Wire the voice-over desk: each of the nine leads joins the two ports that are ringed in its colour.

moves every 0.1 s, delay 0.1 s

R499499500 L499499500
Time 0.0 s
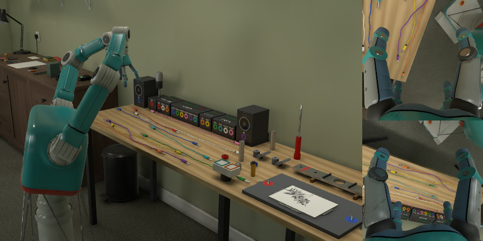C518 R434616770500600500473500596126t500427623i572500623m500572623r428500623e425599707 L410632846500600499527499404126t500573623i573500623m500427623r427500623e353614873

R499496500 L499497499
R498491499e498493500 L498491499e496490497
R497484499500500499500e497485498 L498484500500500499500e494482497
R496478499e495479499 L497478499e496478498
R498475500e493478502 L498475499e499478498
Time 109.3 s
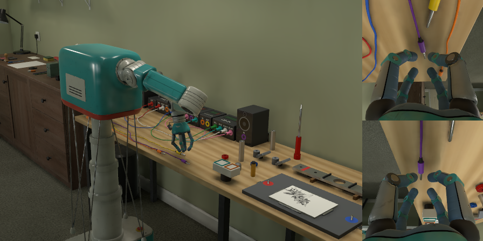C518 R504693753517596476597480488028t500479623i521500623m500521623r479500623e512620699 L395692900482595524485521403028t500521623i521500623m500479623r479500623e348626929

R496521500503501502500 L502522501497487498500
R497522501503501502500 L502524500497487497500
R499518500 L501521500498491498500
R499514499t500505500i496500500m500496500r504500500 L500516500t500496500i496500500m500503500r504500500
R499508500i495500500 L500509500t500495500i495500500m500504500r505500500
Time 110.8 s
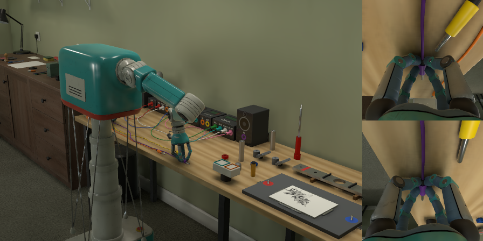C518 R503706754514597480597483485012t500489621i511500621m500515623r486500623e509627698 L396706900482597516505517402012t500510622i511500622m500485623r487500623e346633926

Lm500524486
Lr524500485
hold
R501501499500499500500 L499500500
R502495500500497500500 L498490500
R504488501500494500500 L499477501e500486506
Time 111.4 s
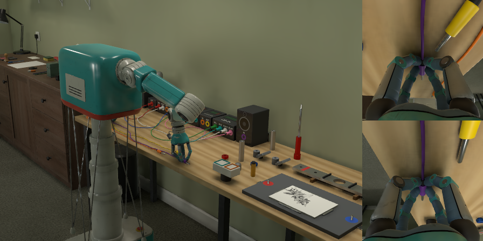C518 R503706754515597481598483486012t500489621i511500621m500515623r486500623e510626698 L396706900482597516506517402012t500510622i511500622m500485623r487500623e346632927

R507479504500490500500t500510495i484500491m500481489r519500489 L502463501500502500500t500492496i485500492m500518491r518500491e503478509
R511475507500486500500t500508496i488500493m500484491r515500491 L507457501500506500500
R517477511500482500500m500484492r515500492 L520462503500515500500r518500490
R522482515500479500500 L532472504500524500500
R526487517500477500500i487500493 L539485504500529500500
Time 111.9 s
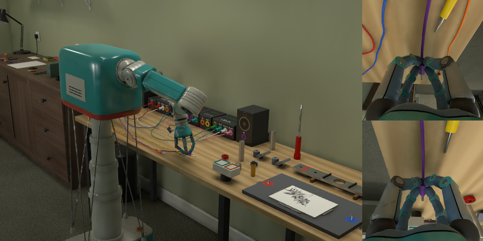C518 R510695758519597485598482511012t500489622i511500621m500515623r486500623e514618700 L402687901485597519490517402012t500510622i511500623m500485624r487500624e353623931

R528492518500476500500 L542495503500531500500
R529496519500477500500 L545499500501532500500
R529498520500477500500 L549501496501531500500
R530499520500476500500 L552502491500530500500
R530500519501476500500 L553503485500528500500e547504492
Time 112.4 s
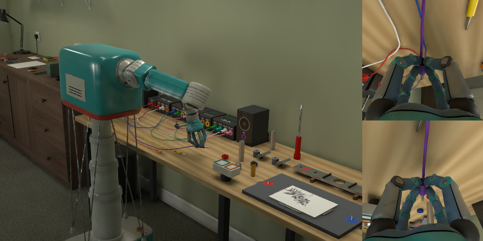C518 R527693770524597495581483556012t500489622i511500622m500515623r486500623e517615704 L430686901499597525434518427012t500510622i511500623m500485624r487500624e374626931

R530500519501476500500 L553504480500525500500e548504489
R530500519500476500500 L553505477500523500500e548505485
R530500520500476500500 L552505476500522500500e546504482
R530499520500476500500 L551505475500521499500
R530499519500476500500 L551505475500521499500t500490495i484500491m500519490r519500489
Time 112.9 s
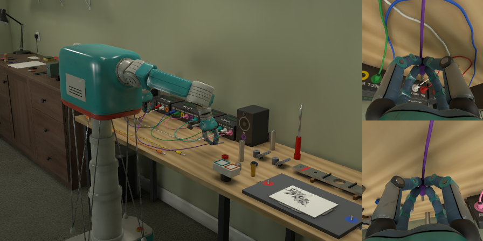C518 R544693781524597506549482586012t500489622i511500622m500515623r486500623e521615710 L460689889509597523409518463012t500510622i511500623m500485624r487500624e400628922

R529500519500476500500 L551505475500521500500
R529500520500477499500e508502517 L551505475500521500500t500489494i482500489m500521488r522500487
R529501519501478499500e508502518 L550505476500521500500t500487492i479500487m500524486r524500485
R527503518501482500500 L548507480500519499500i478500486m500525485r525500484
R522506516500488500500 L543508486500515499500
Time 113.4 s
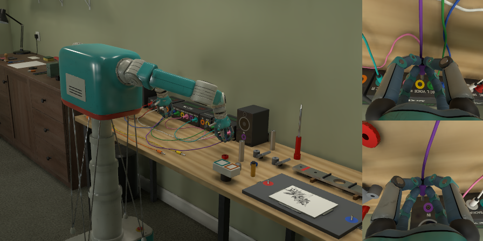C518 R558694791520597515514482597012t500489622i511500622m500515623r486500623e525617720 L486692877517597519402517497011t500510622i511500622m500485624r487500624e420628906

R516507512500493500500 L531510496500510500500t500487492
R510506508 L519510503500505500500
R504503503500499499500 L508506504t500489494i482500489m500521488r522500487
L502501502t500493496i487500492m500518490r519500489
hold
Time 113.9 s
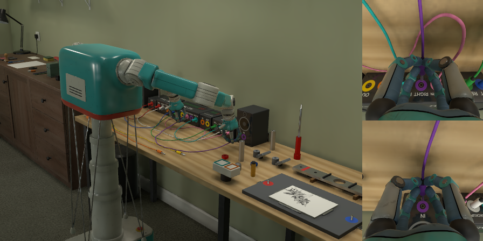C518 R565698796519597517504482598012t500489622i511500622m500515623r486500623e526620725 L498697876519597517402517509009t500508621i509500622m500485624r486500624e426629899

hold
hold
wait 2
L498499499
hold
hold
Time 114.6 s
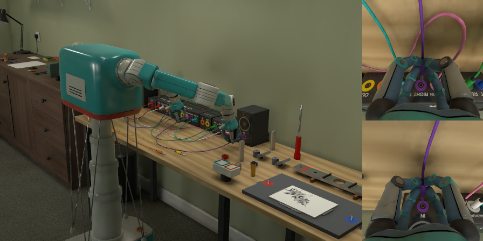C518 R565698796519597517504482598012t500489622i511500622m500515623r486500623e526620725 L498697876519597517402518509010t500508621i509500622m500485624r486500624e425629900

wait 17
R504496505498501502500 L507496504497499504500
R510494511497502503500 L514494508494499507500
R512495513 L515495508494499506500
R510497509499501501500 L512497507496499504500
R508498507 L510497507
